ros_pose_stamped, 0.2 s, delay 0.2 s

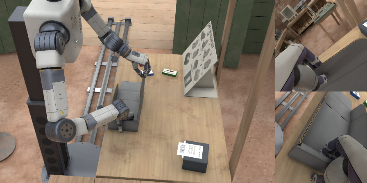R 329 -124 816, -1 -14 -99, 14 98 -14, 30, tips 15 19 124, 21 60 122, 4 69 122, -12 74 121, -28 77 109. L 432 -5 1074, 24 -2 -97, -97 10 -24, 0, tips 15 -37 124, 21 -51 125, 4 -51 125, -13 -50 123, -28 -54 109. Base. Camera 485 -1335 2134, -5 75 -66, 100 6 0
right_pose: {position: {x: 0.3291, y: -0.1240, z: 0.8163}, orientation: {x: 0.070, y: 0.995, z: -0.069, w: 0.001}}
right_gripper: {position: 0.0301}
right_thumb: {thumb_x: 0.0151, thumb_y: 0.0195, thumb_z: 0.1244}
right_index: {index_x: 0.0208, index_y: 0.0600, index_z: 0.1224}
right_middle: {middle_x: 0.0041, middle_y: 0.0692, middle_z: 0.1222}
right_ring: {ring_x: -0.0125, ring_y: 0.0741, ring_z: 0.1212}
right_little: {little_x: -0.0276, little_y: 0.0774, little_z: 0.1094}
left_pose: {position: {x: 0.4320, y: -0.0048, z: 1.0740}, orientation: {x: -0.666, y: 0.736, z: -0.089, w: 0.082}}
left_gripper: {position: 0.0000}
left_thumb: {thumb_x: 0.0154, thumb_y: -0.0373, thumb_z: 0.1241}
left_index: {index_x: 0.0208, index_y: -0.0505, index_z: 0.1251}
left_middle: {middle_x: 0.0042, middle_y: -0.0510, middle_z: 0.1248}
left_ring: {ring_x: -0.0126, ring_y: -0.0503, ring_z: 0.1226}
left_little: {little_x: -0.0277, little_y: -0.0537, little_z: 0.1094}
base: {forward: 0.0000, left: 0.0000, turn_left: 0.000}

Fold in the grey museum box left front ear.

right_pose: {position: {x: 0.3264, y: -0.1288, z: 0.8050}, orientation: {x: 0.070, y: 0.994, z: -0.081, w: -0.007}}
right_gripper: {position: 0.0489}
right_thumb: {thumb_x: 0.0151, thumb_y: 0.0194, thumb_z: 0.1244}
right_index: {index_x: 0.0210, index_y: 0.0848, index_z: 0.1257}
right_middle: {middle_x: 0.0032, middle_y: 0.0831, middle_z: 0.1287}
right_ring: {ring_x: -0.0124, ring_y: 0.0753, ring_z: 0.1217}
right_little: {little_x: -0.0275, little_y: 0.0772, little_z: 0.1094}
left_pose: {position: {x: 0.4296, y: -0.0043, z: 1.0639}, orientation: {x: -0.648, y: 0.714, z: -0.197, w: 0.179}}
left_gripper: {position: 0.0001}
left_thumb: {thumb_x: 0.0165, thumb_y: -0.0549, thumb_z: 0.1173}
left_index: {index_x: 0.0200, index_y: -0.0417, index_z: 0.1213}
left_middle: {middle_x: 0.0043, middle_y: -0.0479, middle_z: 0.1235}
left_ring: {ring_x: -0.0118, ring_y: -0.0461, ring_z: 0.1207}
left_little: {little_x: -0.0275, little_y: -0.0529, little_z: 0.1096}
